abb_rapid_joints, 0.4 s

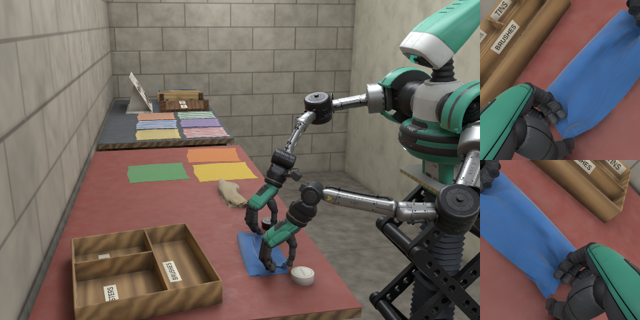R joints 86 23 -105 79 63 -49 56, 563 -14 25, -17 3 -99, 95 26 -15, 29, tips 15 25 124, 21 69 125, 4 69 125, -13 70 121, -28 72 109. L joints 44 38 -43 85 46 -67 16, 570 205 24, -16 0 -99, -96 25 15, 28, tips 15 -25 124, 21 -69 125, 4 -69 125, -13 -69 122, -28 -71 110. Torso joints 278. Base. Camera 868 1315 641, -16 -95 -28, -99 16 0
T_ROB_R: MoveAbsJ [85.6,22.7,-104.6,78.7,62.9,-48.7,55.8], vmax, fine, tool0;
T_ROB_R: g_MoveTo 29.2;
T_ROB_R: Set_thumb [14.6,24.8,124.4];
T_ROB_R: Set_index [20.7,69.0,125.2];
T_ROB_R: Set_middle [3.8,69.0,125.1];
T_ROB_R: Set_ring [-12.8,69.6,121.3];
T_ROB_R: Set_little [-27.6,71.7,109.2];
T_ROB_L: MoveAbsJ [44.3,38.0,-43.2,85.0,46.3,-66.8,16.1], vmax, fine, tool0;
T_ROB_L: g_MoveTo 28.3;
T_ROB_L: Set_thumb [15.0,-25.5,124.4];
T_ROB_L: Set_index [20.8,-68.8,125.1];
T_ROB_L: Set_middle [4.0,-68.7,124.9];
T_ROB_L: Set_ring [-12.6,-69.1,121.8];
T_ROB_L: Set_little [-27.6,-71.3,109.5];
Set_torso [278.4];
Set_base [0.0,0.0,0.0];

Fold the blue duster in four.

T_ROB_R: MoveAbsJ [87.2,23.4,-105.9,81.7,63.4,-49.9,57.7], vmax, fine, tool0;
T_ROB_R: g_MoveTo 35.8;
T_ROB_R: Set_thumb [14.7,21.0,124.4];
T_ROB_R: Set_index [20.6,71.8,125.2];
T_ROB_R: Set_middle [3.8,72.1,125.1];
T_ROB_R: Set_ring [-12.8,72.4,121.3];
T_ROB_R: Set_little [-27.5,75.2,109.2];
T_ROB_L: MoveAbsJ [43.3,39.3,-42.9,88.4,46.4,-68.4,17.8], vmax, fine, tool0;
T_ROB_L: g_MoveTo 35.7;
T_ROB_L: Set_thumb [15.0,-21.6,124.4];
T_ROB_L: Set_index [20.8,-72.5,125.3];
T_ROB_L: Set_middle [4.0,-72.6,124.9];
T_ROB_L: Set_ring [-12.6,-72.6,121.7];
T_ROB_L: Set_little [-27.5,-74.9,109.5];
Set_base [-0.1,-0.1,0.0];
